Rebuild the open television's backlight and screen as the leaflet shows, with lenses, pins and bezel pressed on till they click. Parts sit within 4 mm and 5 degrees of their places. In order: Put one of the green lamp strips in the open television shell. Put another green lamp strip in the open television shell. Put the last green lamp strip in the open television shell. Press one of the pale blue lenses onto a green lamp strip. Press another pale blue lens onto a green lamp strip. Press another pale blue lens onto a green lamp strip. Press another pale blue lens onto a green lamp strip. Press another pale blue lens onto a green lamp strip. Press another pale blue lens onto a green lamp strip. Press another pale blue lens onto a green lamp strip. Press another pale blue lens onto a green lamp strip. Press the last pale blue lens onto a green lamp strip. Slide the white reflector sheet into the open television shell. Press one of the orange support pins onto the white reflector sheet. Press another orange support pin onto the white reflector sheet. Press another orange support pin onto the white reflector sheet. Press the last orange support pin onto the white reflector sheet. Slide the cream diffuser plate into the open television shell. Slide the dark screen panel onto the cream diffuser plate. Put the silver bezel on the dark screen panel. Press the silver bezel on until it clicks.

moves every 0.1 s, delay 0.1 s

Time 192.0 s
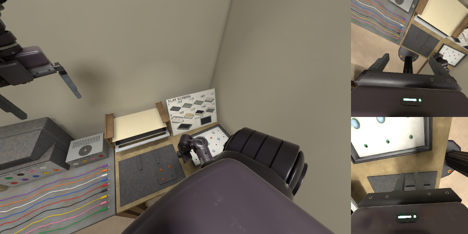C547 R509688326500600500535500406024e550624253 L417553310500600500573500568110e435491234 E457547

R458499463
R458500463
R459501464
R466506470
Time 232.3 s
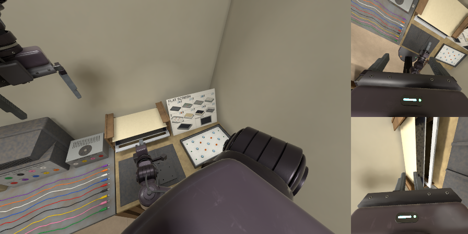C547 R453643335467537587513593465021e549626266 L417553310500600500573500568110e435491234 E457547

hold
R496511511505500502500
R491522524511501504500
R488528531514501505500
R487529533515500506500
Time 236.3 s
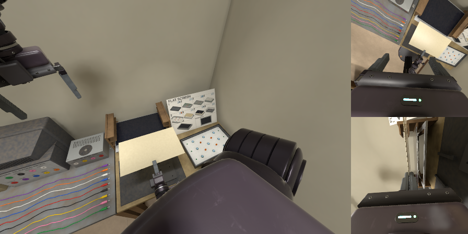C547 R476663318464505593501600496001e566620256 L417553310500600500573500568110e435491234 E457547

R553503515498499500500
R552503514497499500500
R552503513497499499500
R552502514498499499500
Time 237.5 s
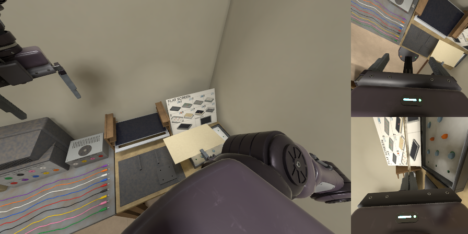C547 R545669338459521589506598480001e605586274 L417553310500600500573500568110e434491234 E457547

R552503514498499499500
R550504513498499499500
R539512509498500500500
R526519506499500500500
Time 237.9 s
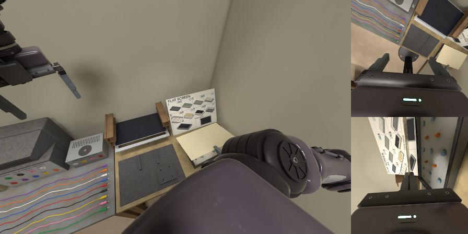C547 R567671344458525587508597476001e606581277 L417553310500600500573500568110e434491233 E457547

R512513502
hold
R499499498
hold
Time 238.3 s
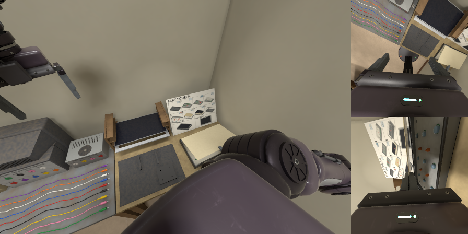C547 R572676346458526587508596475001e605584276 L417553310500600500573500568110e434491234 E457547

hold
hold
hold
R499499498
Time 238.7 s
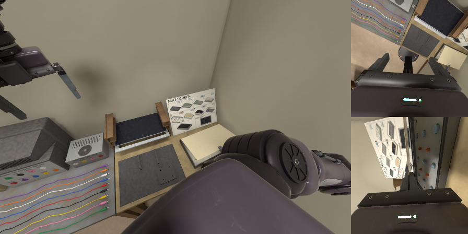C547 R572676346458526587508596475001e605584276 L417553310500600500573500568110e434491234 E457547

hold
hold
R500498499
hold
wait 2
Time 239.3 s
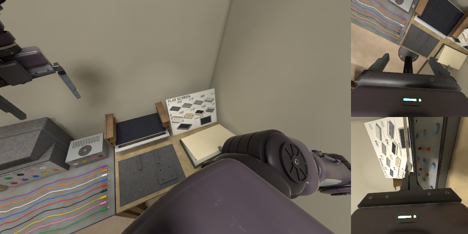C547 R572676346458526587508596475001e605585276 L417553310500600500573500568110e434491234 E457547

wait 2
R499505499
R499512500501501500500
R501511500
R503506501502500500500
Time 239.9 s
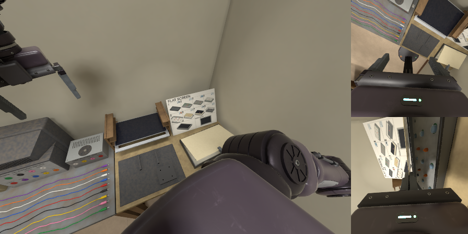C547 R572680346458526587508596475001e603589274 L417553310500600500573500568110e434491234 E457547

R501504500502500499500
R498504499501500497521
hold
hold
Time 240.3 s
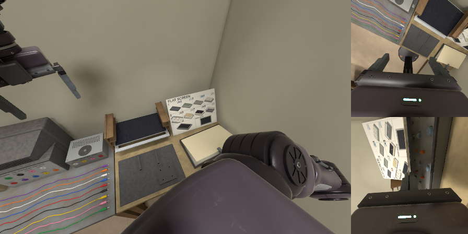C547 R572682346459526588511597477001e602591274 L417553310500600500573500568110e434491234 E457547

hold
hold
hold
R500500499499500500500
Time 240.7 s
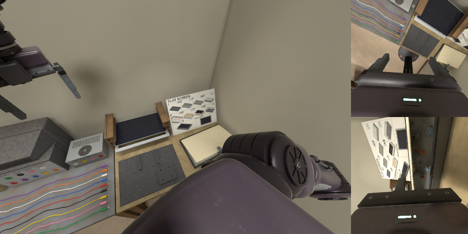C547 R572682346459526587511597477022e602591274 L417553310500600500573500568110e434491234 E457547

R500504500494500497500
R499509501488500494500
R498511501485500493500
R498510501485500493500
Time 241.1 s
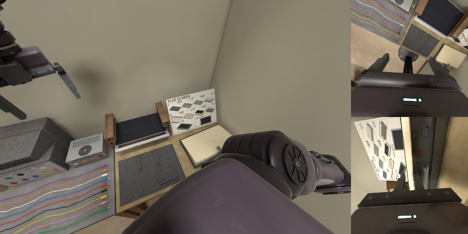C547 R571685347461539583516592465022e605583281 L417553310500600500573500568110e434491234 E457547

R499507499485500493500e504473534
R500505498484500492500e500471541
R500504497484500492500e495471545
R501504496485500493500e490475544
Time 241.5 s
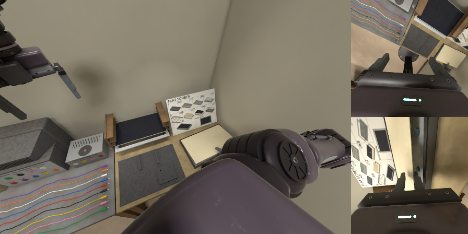C547 R571689347467562571526579444022e605571297 L417553310500600500573500568110e434491234 E457547

R502503494488500495500e488480537
R503501492491500496500e490484526
R504499489e494492514
R505496488e497497506
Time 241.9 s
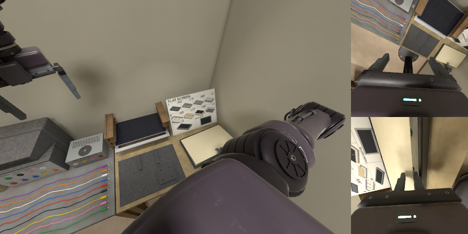C547 R572690344472575560531566432022e602564309 L417553310500600500573500568110e434491233 E457547

R505491487e495496509
R505488487500500500500
R503491493
hold
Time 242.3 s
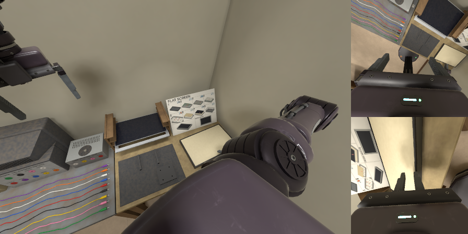C547 R575687340472575560531566432022e599562313 L417553310500600500573500568110e434491233 E457547

hold
hold
hold
Re497501505 L500502497e502504502
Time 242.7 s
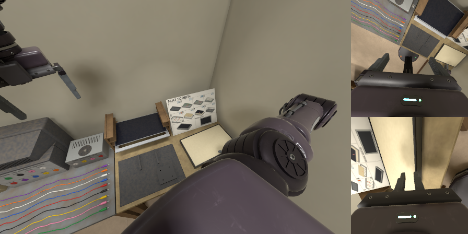C547 R575687340472575560531566432022e600562312 L417553310500600500573500568110e434491233 E457547

Re493502511 L500507497e502509502
Re490503515 L500512498e502513503
Re489504515 L499513499e502514503
Re491504512 L500511498e502512503
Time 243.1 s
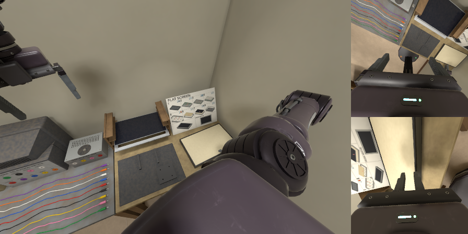C547 R575683340472575560531566432022e596560318 L417553310500600500573500568110e434492233 E457547

R500499499 L500506497e502508502
hold
L501499497
hold
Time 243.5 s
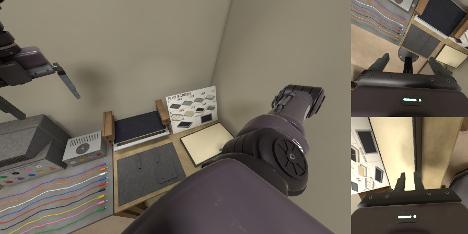C547 R575680339472575560531566432022e595558320 L417553310500600500573500568110e434491233 E457547

hold
hold
R485488499502500501500
R469478498504499502500
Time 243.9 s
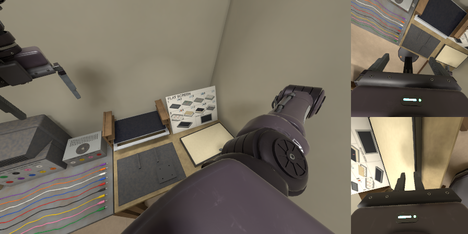C547 R574680340472575560531566432022e594557321 L417553310500600500573500568110e434491233 E457547

R457479498506499503500
R449484498507499504500
R446485498507498504500e508511488
R446485498507498504500e507516488
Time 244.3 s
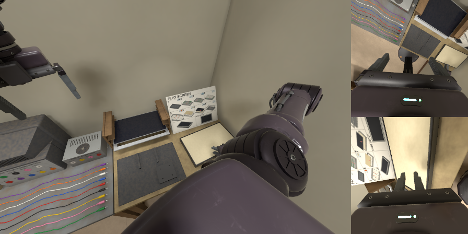C547 R554672339467568566529573439022e595559319 L417553310500600500573500568110e435491233 E457547

R446486498507499505500e507522487
R446487497507499505500e508527483
R445487496506498504500e508532476 L499500498
R446486496506498504500e505536474
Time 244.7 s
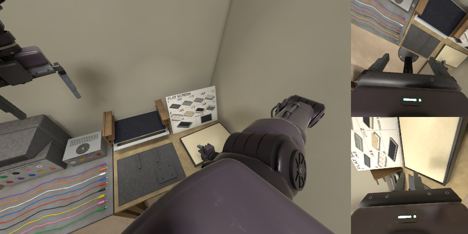C547 R530666339462559572525581447022e598571311 L417553310500600500573500568110e434491233 E457547

R447485496506500503500
R447486496506501502500
R448487495505502502500
R448487495505502502500
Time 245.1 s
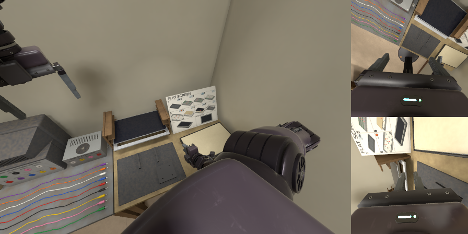C547 R507660338461551577522586454022e596592298 L417553310500600500573500568110e435491233 E457547

R447487494504503501500
R447487494504503501500
R447487493504503502500
R448487493504502502500e449538466
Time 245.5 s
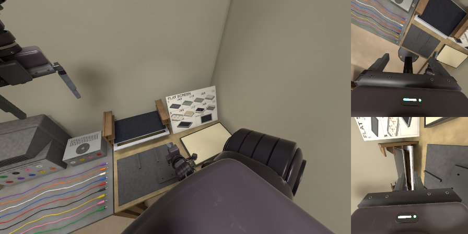C547 R484655336463545582518589459022e579614285 L417553310500600500573500568110e435491234 E457547

R448487493504503501500e446532457
R449487493504503501500e443525463
R455488493504502501500e448517470
R464490494503502501500e458510478
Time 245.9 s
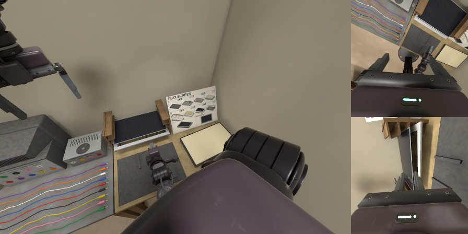C547 R461649334466539586514592464022e556625268 L417553310500600500573500568110e435491234 E457547

R480494497e475504490
R494497499
hold
hold
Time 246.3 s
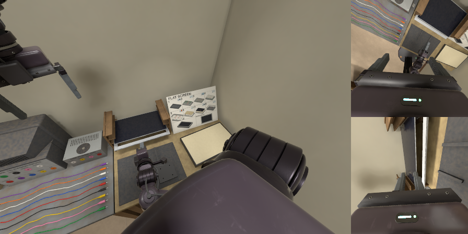C547 R454647333468537587514593465022e550626266 L417553310500600500573500568110e435491234 E457547

hold
hold
R501501499
hold
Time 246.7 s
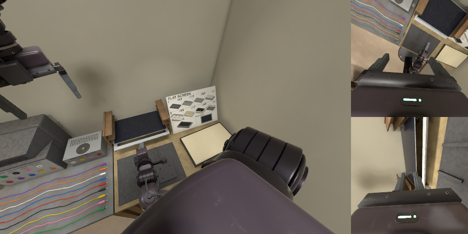C547 R453647333467538587513593465022e549626266 L417553310500600500573500568110e435491234 E457547

hold
hold
hold
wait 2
R496511512506500502500
